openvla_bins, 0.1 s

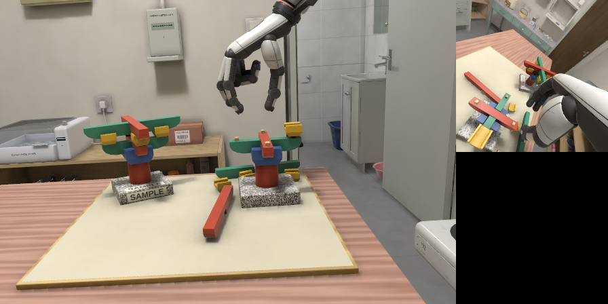R 57 -108 885, 7 97 24, -100 6 4, 46, tips 21 33 177, 33 100 178, 9 100 178, -14 57 94, -31 55 84. Base. Camera 324, -6 -97 -25

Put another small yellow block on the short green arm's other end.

126 134 132 127 114 123 86 128 128 128 128 128 128 128 128 128 128 128 128 128 128 128 128 128 128
